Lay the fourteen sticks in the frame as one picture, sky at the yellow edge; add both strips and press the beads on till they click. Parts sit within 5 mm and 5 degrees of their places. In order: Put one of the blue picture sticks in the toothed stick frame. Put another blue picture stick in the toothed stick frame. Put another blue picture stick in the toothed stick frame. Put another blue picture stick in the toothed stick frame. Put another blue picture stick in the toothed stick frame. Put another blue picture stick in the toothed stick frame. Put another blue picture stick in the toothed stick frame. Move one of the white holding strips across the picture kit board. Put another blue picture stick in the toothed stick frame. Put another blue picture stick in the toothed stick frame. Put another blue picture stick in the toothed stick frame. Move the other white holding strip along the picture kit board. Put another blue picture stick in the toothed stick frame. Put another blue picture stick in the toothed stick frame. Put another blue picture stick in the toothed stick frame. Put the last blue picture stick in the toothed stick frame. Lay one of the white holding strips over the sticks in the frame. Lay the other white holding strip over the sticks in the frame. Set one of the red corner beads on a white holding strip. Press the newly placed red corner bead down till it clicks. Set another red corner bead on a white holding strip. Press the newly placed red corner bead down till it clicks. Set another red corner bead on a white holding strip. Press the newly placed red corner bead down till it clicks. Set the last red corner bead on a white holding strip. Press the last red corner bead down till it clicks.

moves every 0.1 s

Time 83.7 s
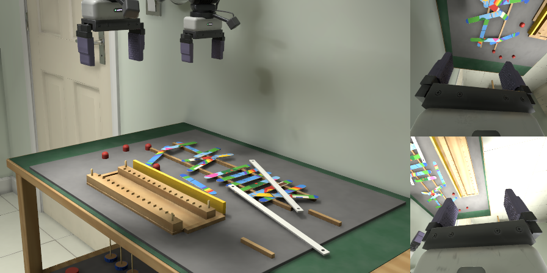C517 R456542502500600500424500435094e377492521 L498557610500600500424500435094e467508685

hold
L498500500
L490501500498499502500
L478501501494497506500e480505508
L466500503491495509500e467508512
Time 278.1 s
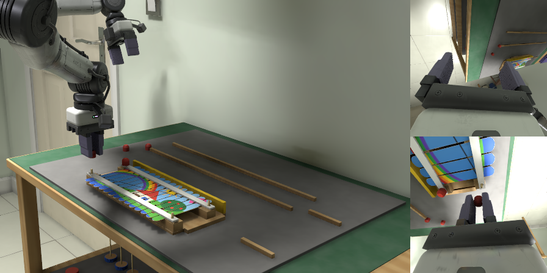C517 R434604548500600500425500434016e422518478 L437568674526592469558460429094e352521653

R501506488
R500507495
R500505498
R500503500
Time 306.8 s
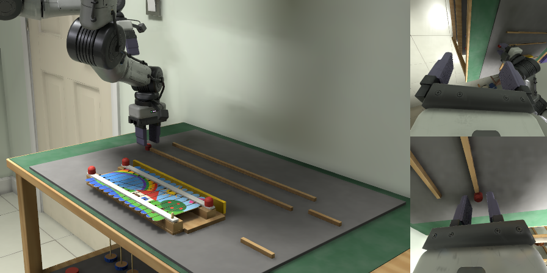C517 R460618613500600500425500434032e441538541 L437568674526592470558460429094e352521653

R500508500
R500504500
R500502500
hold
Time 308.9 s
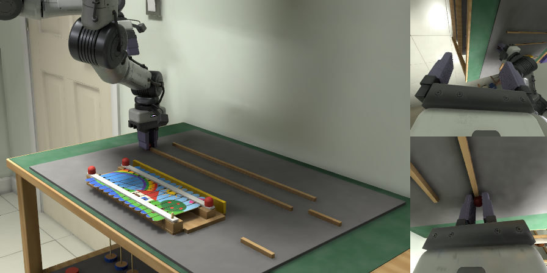C517 R460619613500600500425500434017e442538541 L437568674526592470558460429094e352521653

R501473497
R502467492
R505470477
R508479461
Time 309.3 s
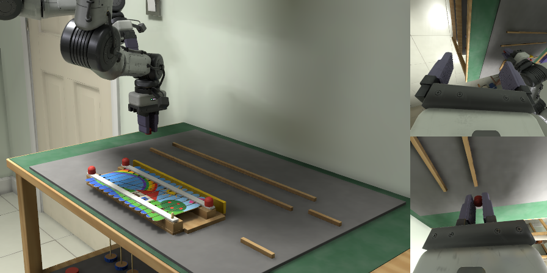C517 R461607608500600500425500434017e439538532 L437568674526592470558460429094e352521653

R510489450e500499452
R511496447e503497450
R511499447e503494451
R510500447e502491453
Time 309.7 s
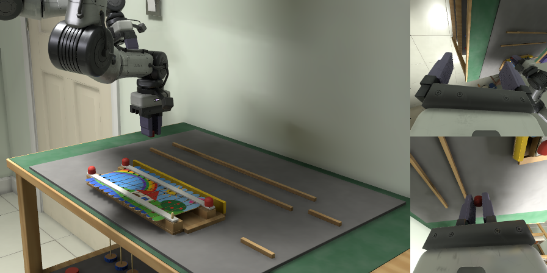C517 R465604586500600500424500434017e439537512 L437568674526592469558460429094e352521653

R511501447e503489454
R511501448e504487455
R511500448e505485456
R510500448e505482457
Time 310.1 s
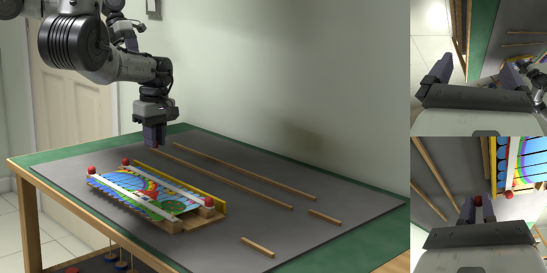C517 R470604564500600500425500434017e441531492 L437568674526592469558460429094e352521653

R510500448e506480458
R510500448e508478459
R511500448
R511500448
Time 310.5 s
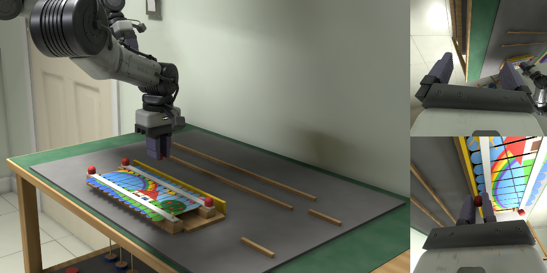C517 R474604541500600500425500434017e444522474 L437568674526592469558460429094e352521653

R510501448
R510500448e512472466
R511500448e515470468
R511500448e514470471
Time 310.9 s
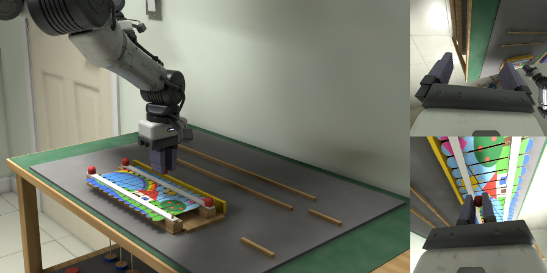C517 R479604518500600500425500434017e449510459 L437568674526592469558460429094e352521653

R510500448e513470474
R510500449e514471477
R510500452e514473481
R509501458e513478486
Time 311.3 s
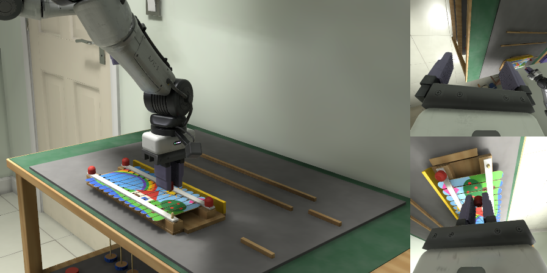C517 R483604497500600500425500434017e454497449 L437568674526592469558460429094e352521653

R506503468e510485491
R504504478e507491495
R502506488
R501507495
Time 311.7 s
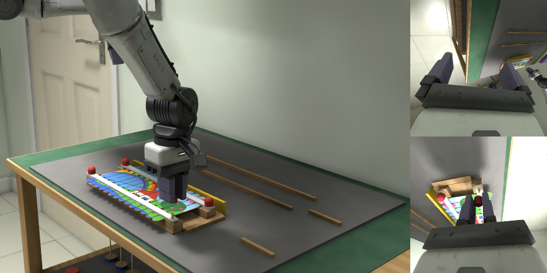C517 R485605486500600500424500434017e458493447 L437568674526592469558460429094e352520653

R500505499
R500502501
R500501500
hold
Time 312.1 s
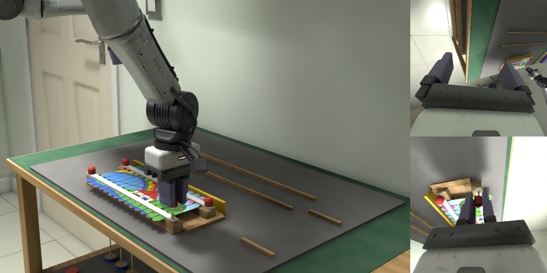C517 R485607486500600500425500434017e458494447 L437568674526592470558460429094e352520653

hold
hold
R499504501
R498507502
R498507502
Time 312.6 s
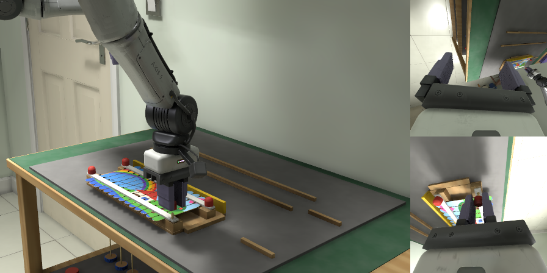C517 R485609486500600500424500434017e457495448 L437568674526592470558460429094e352520653

R500506501
R501505500
R500504500
R500503500
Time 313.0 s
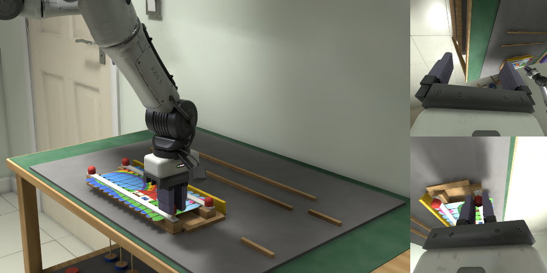C517 R485611486500600500424500434017e456497449 L437568674526592470558460429094e352520653

R500503500
hold
hold
hold
R499503500
